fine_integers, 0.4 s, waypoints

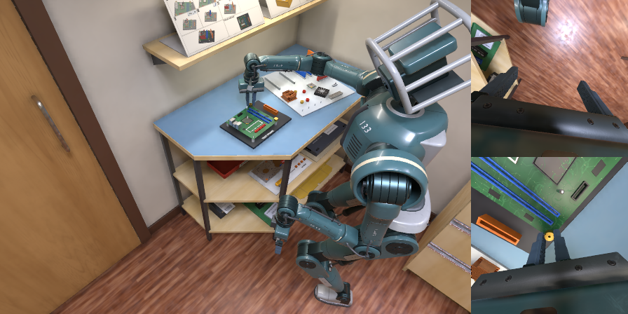R 568 -305 858, 0 0 -100, 91 41 0, 16. L 290 229 670, 0 0 -100, 0 100 0, 110. Base. Camera 274 792 1697, 22 -65 -73, -95 -31 -2
56789,-30524,85775,16986,26392,6,1629,29010,22915,66959,0,-31415,-3,11000,0,0,0

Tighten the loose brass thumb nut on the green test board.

56805,-30500,85786,27501,15134,-21,870,29010,22914,66957,0,-31415,-3,11000,0,-1,0
